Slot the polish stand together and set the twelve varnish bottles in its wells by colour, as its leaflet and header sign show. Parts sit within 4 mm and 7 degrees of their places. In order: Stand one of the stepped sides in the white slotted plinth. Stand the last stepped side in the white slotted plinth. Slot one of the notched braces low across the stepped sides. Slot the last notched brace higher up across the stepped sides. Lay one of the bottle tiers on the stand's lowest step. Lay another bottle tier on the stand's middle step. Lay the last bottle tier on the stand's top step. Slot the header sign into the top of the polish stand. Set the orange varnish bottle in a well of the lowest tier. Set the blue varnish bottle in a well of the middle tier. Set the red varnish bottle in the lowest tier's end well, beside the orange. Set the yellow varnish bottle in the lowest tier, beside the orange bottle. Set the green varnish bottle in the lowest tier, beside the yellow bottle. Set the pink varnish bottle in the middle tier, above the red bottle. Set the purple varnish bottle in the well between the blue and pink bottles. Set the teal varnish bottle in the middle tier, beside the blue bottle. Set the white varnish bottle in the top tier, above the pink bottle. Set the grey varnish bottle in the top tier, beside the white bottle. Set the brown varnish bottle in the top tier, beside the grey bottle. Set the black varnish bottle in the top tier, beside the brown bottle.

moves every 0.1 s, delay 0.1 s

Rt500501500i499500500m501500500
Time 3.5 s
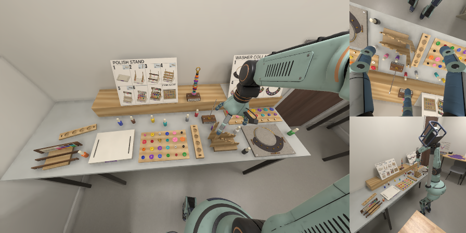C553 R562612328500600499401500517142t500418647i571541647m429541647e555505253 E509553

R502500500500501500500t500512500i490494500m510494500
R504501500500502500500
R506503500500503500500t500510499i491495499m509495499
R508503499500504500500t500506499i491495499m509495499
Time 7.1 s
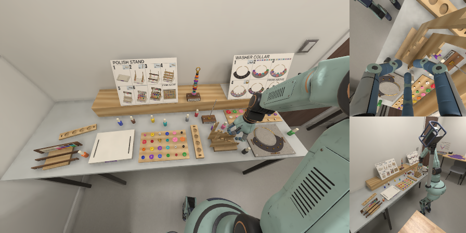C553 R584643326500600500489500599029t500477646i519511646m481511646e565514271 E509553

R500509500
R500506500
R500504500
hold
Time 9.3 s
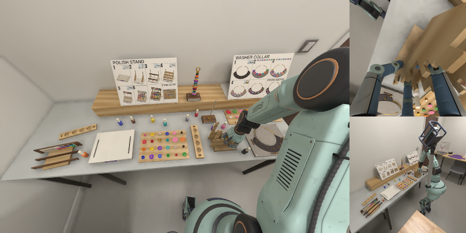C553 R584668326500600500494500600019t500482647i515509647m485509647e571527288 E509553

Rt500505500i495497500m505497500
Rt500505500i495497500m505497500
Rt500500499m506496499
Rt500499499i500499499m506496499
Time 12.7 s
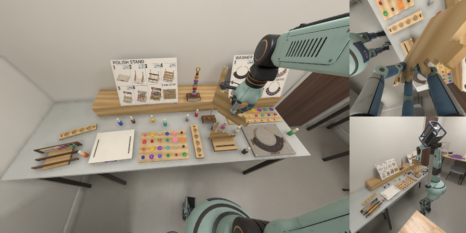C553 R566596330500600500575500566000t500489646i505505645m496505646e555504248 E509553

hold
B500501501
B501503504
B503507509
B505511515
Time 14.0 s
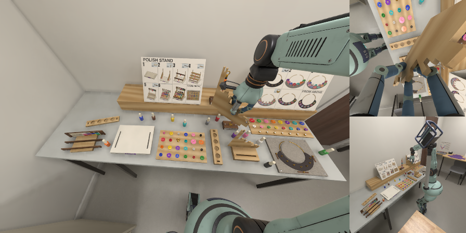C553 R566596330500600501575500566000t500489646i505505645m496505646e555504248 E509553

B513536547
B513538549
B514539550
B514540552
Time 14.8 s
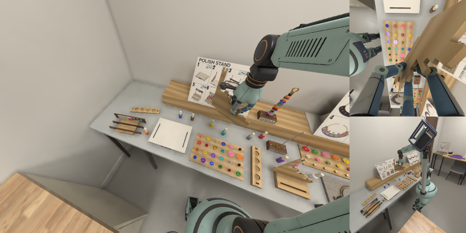C554 R566596330500600500575500566000t500489646i505505645m496505646e555504248 E509553

B513536547
B512534545
B512532542
B511530539
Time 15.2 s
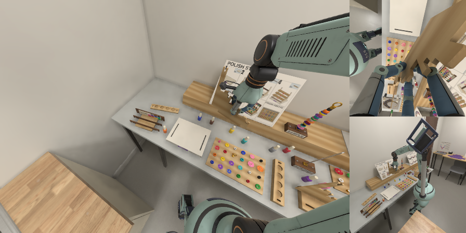C554 R566596330500600500575500566000t500489646i505505645m496505646e555504248 E509553

B510527535
B509524531
B508521527
B506517523
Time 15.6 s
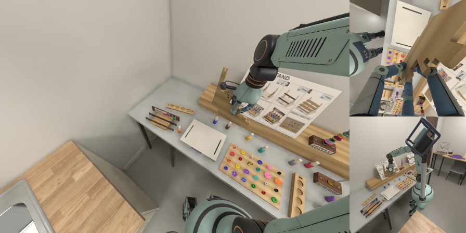C554 R566596330500600500575500566000t500489646i505505645m496505646e555504248 E509553

B505513518
B504510513
B503506508
hold
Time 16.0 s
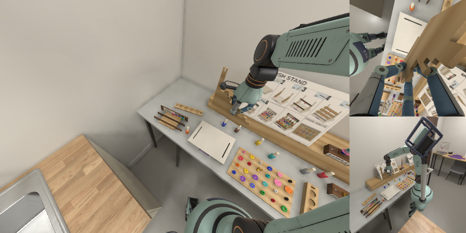C553 R566596330500600500575500566000t500489646i505505645m496505646e555504248 E509553

hold
hold
hold
hold
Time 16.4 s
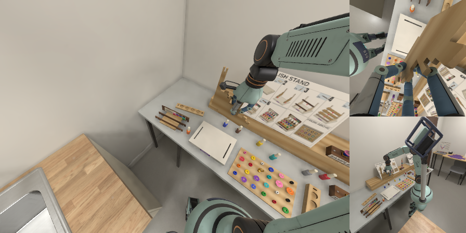C553 R566596331500600501575500566000t500489646i505505645m496505646e555504248 E509553

R495508503500503500500
R491517505500507500500
R487526507500513500500
R484532509500518501500
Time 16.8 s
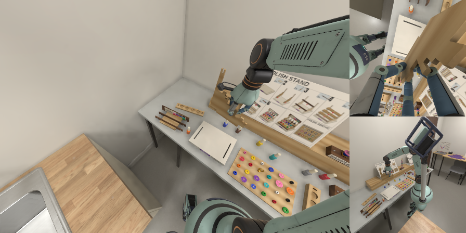C553 R564600332500600500578500562000t500489646i505505645m496505646e555505250 E509553

R482535510501522501500
R482536510501525501500
R482535509500527501500
R483534509500527500500
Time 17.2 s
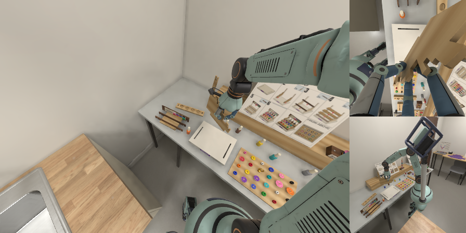C553 R557615336500600501594500534000t500489646i505505645m496505646e554508260 E509553

R484532509501527500500
R483532509501527501500
R483533509501528501500
R483534509501528501500
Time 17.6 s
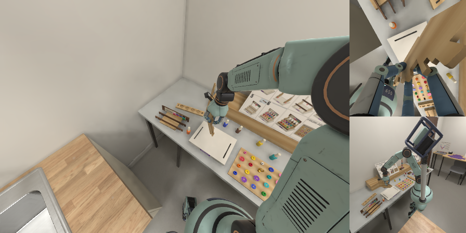C553 R549629339500600500600500494000t500489646i505505645m496505646e552512270 E509553

R483536509501527501500
R483538509501525501500
R486539508500522501500
R489538506500519500500
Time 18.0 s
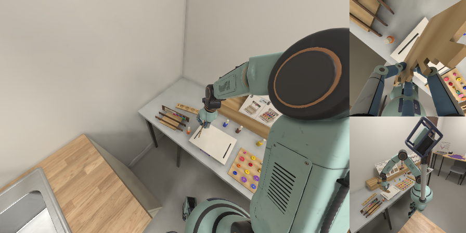C553 R542645343499600501589501455000t500489646i505505645m496505646e549520282 E509553

R494530504501512500500
R498521501501505500500
R500510499
hold
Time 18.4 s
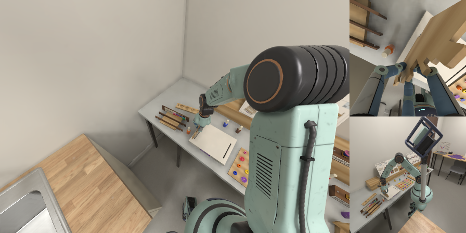C553 R539659345500600501579501439000t500489646i505505645m496505646e547527291 E509553

hold
hold
hold
R501500501501500500500
R501501501502500499500
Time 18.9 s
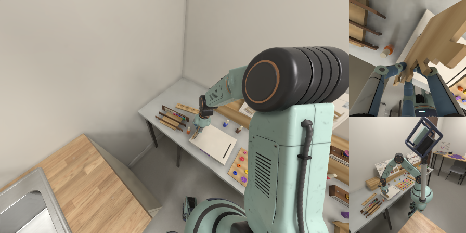C553 R539659345500600501579501439000t500489646i505505645m496505646e547527291 E509553

R501501500502500498500
R501501500502501498500
R502501501502501498500
R502501501502500498500
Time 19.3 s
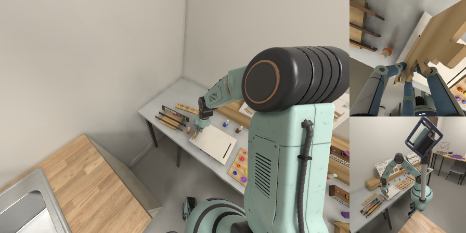C553 R540660345502600504579501438000t500489646i505505645m496505646e546527291 E509553

R501502500502500498500
R501502500502501498500
R501501500502501498500
R502501501502500498500
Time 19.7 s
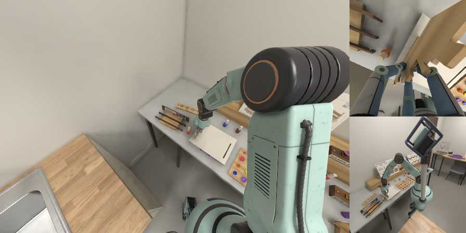C553 R540661346505600507578500438000t500489646i505505645m496505646e546527291 E509553

R501502501502500499500
R500504500
R500505500
R501505500
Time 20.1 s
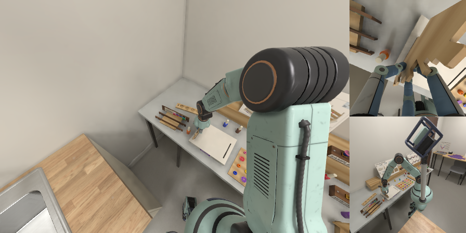C553 R541662346506599509578501438000t500489646i505505645m496505646e545527291 E509553

R501504500
R500503499
R499503499
R498502498
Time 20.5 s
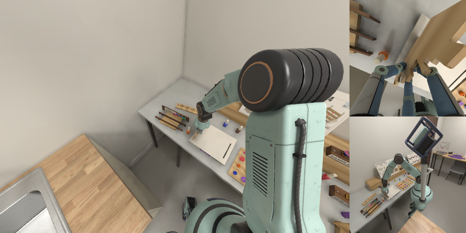C553 R541664346506599509578501438000t500489646i505505645m496505646e545528292 E509553

R498501498
R499501499
R500502499499500500500
R500503500
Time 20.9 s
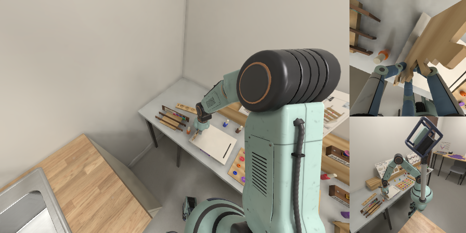C553 R540664345506599509578501437000t500489646i505505645m496505646e545529292 E509553

R500503501499500501500
R501503501499500501500
R502504501498500501500
R502504502498500502500
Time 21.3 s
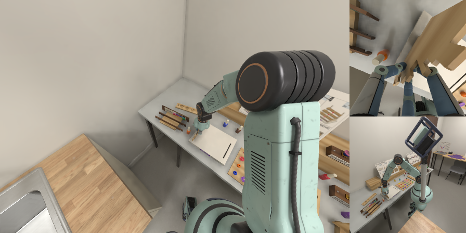C553 R541666345505600507578500437000t500489646i505505645m496505646e545530293 E509553

R501504502498500502500
R501504502
R501504501499500501500
R501503501
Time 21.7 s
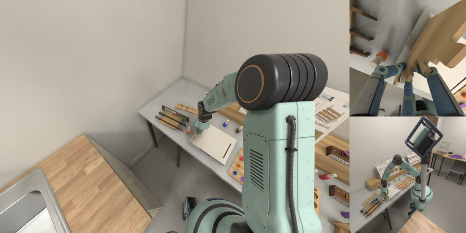C553 R541668346503600504578500437000t500489646i505505645m496505646e546532295 E509553

R501502501
R500501500
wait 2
Rt500518489i479487483m521487483
Rt500503499i496497498m504497498
Rt500498500i501501500m499501500
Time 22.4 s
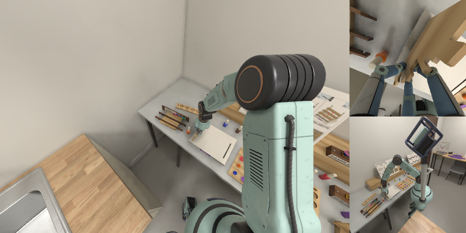C553 R541668346502600504578500437001t500489646i505505645m495505646e546532296 E509553

Rt500497500i503502500m497502500
Rt500495500i506503500m493503500
Rt500494500i506502500m493502500
Rt500497500i505502501m494502501
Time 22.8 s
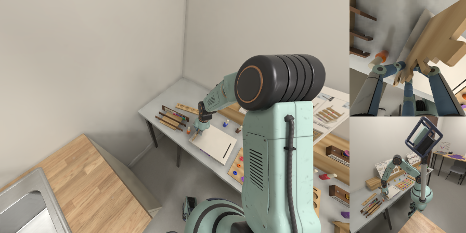C553 R541668346502600504578500437009t500485646i509507646m492507646e546532296 E509553

Rt500501500i503501501
Rt500501500m498500500
Rt500501500i501500500
Ri501500500
hold
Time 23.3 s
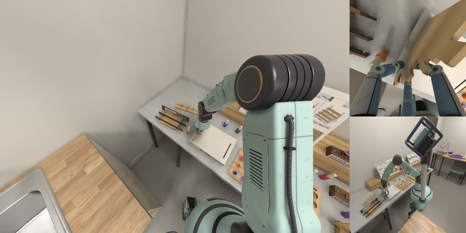C553 R541668346502600504578500437018t500483647i514509647m486508646e546533296 E509553

hold
E495500
E475498
E444495
E410492
E383490
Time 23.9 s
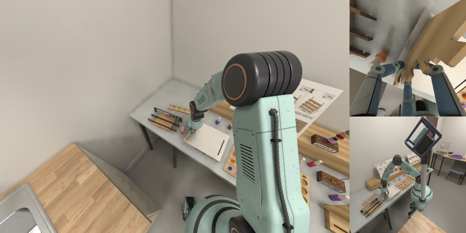C553 R525669351502600504586500448018t500483647i514509647m486508646e537533302 E502553

E368488
E370488
E385490
E415493
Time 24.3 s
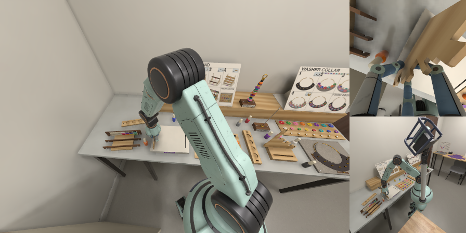C550 R459670346500600504600500500018t500483647i514509647m486508646e495534310 E470550

E450496
hold
hold
hold
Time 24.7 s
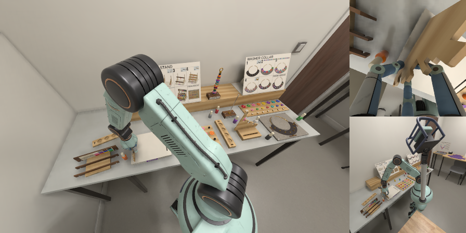C549 R434670333499600504597500523018t500483647i514509647m486508646e477534306 E457549

hold
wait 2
R500490500t500496500i504502500m496502500
R500480500t500494500i505503500m495503500
R500473500
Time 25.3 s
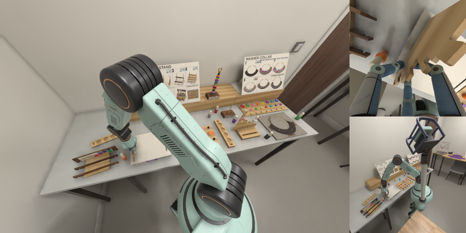C549 R434668333499600504597500524020t500482647i515509647m485509646e477533306 E457549

R503471500
R513474503i501500500
R525477506
R540479509
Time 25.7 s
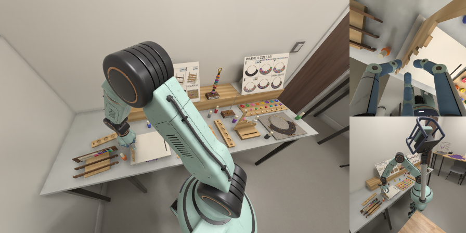C549 R436657333498600504597501524029t500477647i519512647m481511646e484526303 E457549

R552479511
R558479512499502499500
R560480512499505499500
R560481512500508498500
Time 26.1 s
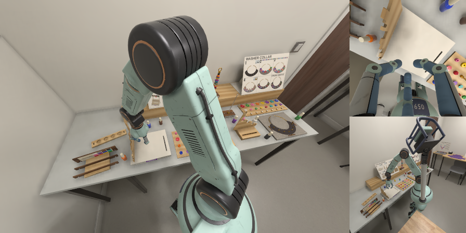C549 R456647338498600504597501523029t500477647i519511647m481511646e499516300 E457549

R561482512500511498500
R561483512500514498500
R562483512500516498500
R562483512500517497500
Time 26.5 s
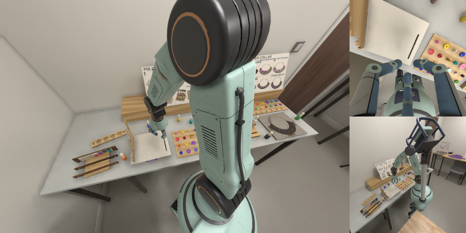C549 R482639343499600504600500507029t500477647i519511647m481511646e515509295 E457549

R561483512500518497500
R561484513501520497500
R563485513501521497500
R563486513501521497500
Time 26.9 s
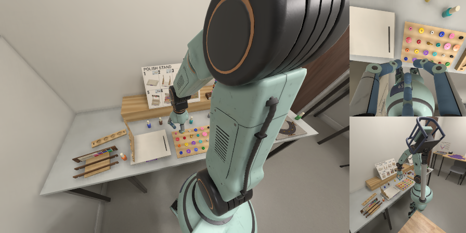C549 R509632348502600504598499480029t500477647i519511647m481511646e525506288 E457549

R562486513501522497500
R562486513501522497500
R563486514501522497500
R563488513501522497500
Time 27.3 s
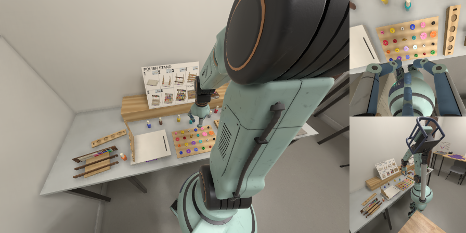C549 R536626353505600504587498450029t500477647i519511647m481511646e529505286 E457549

R564489514502522496500
R563490515502522496500
R564491516502521497500
R564493515502520497500
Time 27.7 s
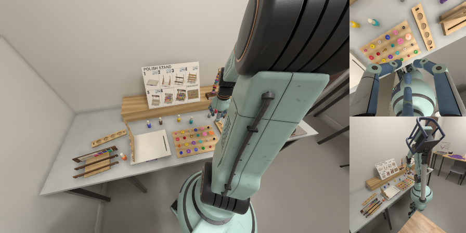C549 R563621359509600503566497425029t500477647i519511647m481511646e534506291 E457549

R564494516502520497500
R563496516502518497500
R564499517502517497500
R564503518502516498500
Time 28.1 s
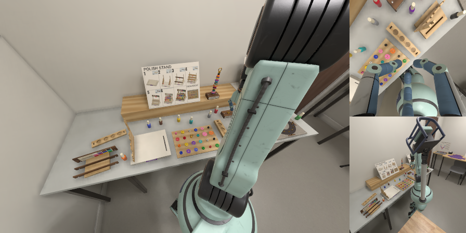C549 R590618365512599503543498410029t500477647i519511647m481511646e543509300 E457549

R563507518502514498500
R562513519502510498500
R559520519502507498500
R554531519501504498500
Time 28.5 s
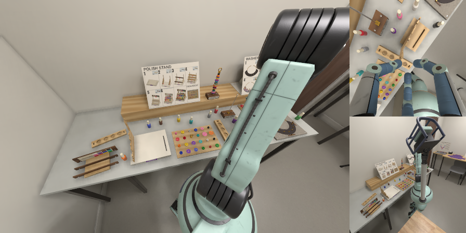C549 R617621372514599503524499403029t500477647i519511647m481511646e558517312 E457549

R545540518
R533546514
R519546509501500499500
R509537504
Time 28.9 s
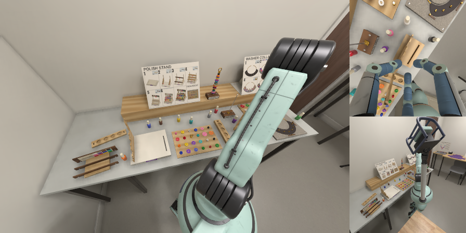C549 R636637379515599502520499402029t500477647i519511647m481511646e573531323 E457549

R503525502
R500513501
hold
hold
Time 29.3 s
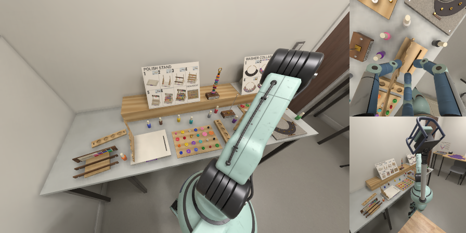C549 R638648380515599503520500402029t500477647i519511647m481511646e578537327 E457549

hold
hold
R500510501
R499521502t500501500i499499500m501499500
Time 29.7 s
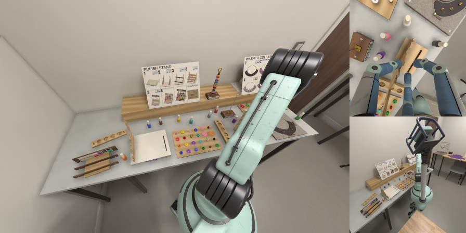C549 R638648380515599503520500402029t500477647i519511647m481511646e578537327 E457549

R499529502i499500500
R499531501
R499529500t500504499i495497498m505497498
R500526500t500501500i500499500m501500500
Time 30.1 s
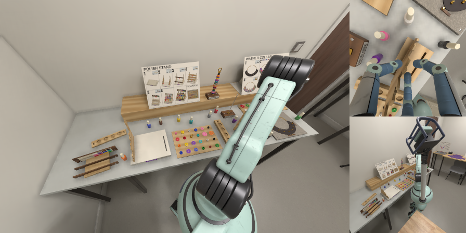C549 R638661381515599503520500402027t500478646i519511646m482510646e580542330 E457549

R500522501t500504499i495497498m505497498
R500519500t500500501i501501501m498501501
R500511500m498501501
hold
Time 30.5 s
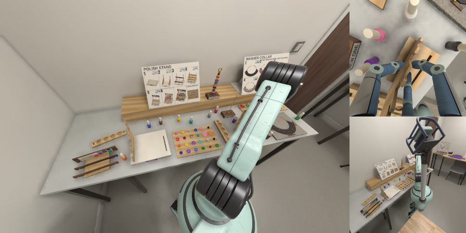C549 R638670380515599503520500402021t500481646i516509646m484509646e582548333 E457549

Rt500499500
Rt500506499i496498500m504498500
Rt500506500
Rt500505500i496497500m504498500
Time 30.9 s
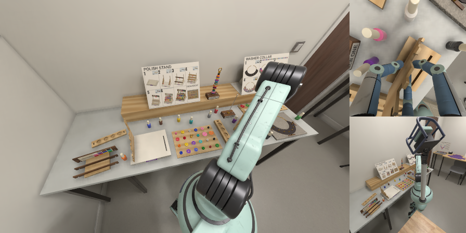C549 R638670381515599503520500402020t500483646i516509647m484509647e583548333 E457549

Rt500505500i496497500m504498500
Rt500505500i496497500m504498500
Rt500505500i495497500m504497500
Rt500500499i500500499m504497500
